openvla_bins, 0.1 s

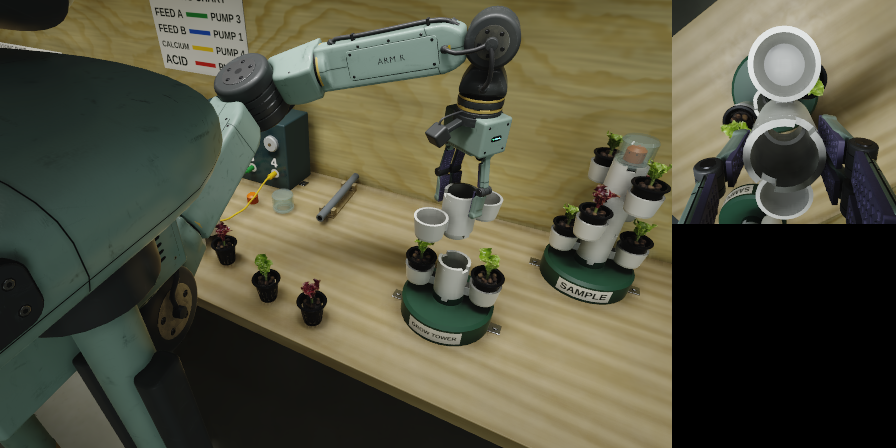R 207 -43 684, 1 82 58, -47 -51 72, 56. Base. Camera 606, -1 -82 -57

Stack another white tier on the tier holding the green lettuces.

128 136 131 128 127 127 104 128 128 128
